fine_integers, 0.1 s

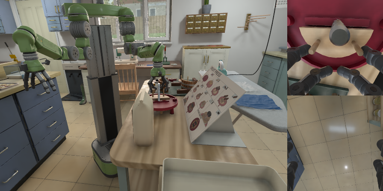R 394 -548 216, 0 0 -100, 84 55 0, 126, tips 18 -74 147, 18 74 147, -18 74 147, -18 -74 147. L 605 78 118, 0 1 -100, -56 -83 -1, 75, tips 18 46 146, 18 -44 146, -18 -11 142, -18 11 142. Base. Camera 1333 -580 462, -75 55 -37, 60 80 -3
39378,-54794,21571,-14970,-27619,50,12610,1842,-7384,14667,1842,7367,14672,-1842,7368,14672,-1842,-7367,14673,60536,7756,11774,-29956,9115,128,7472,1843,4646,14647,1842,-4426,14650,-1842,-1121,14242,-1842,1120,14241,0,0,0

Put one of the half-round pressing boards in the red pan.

39329,-54782,21590,-14975,-27626,62,12610,1842,-7381,14668,1842,7362,14675,-1842,7362,14675,-1842,-7362,14674,60577,7744,11298,-29960,9110,57,6019,1843,3114,14551,1842,-2236,14352,-1842,-1051,14176,-1842,1050,14175,-1,-3,1
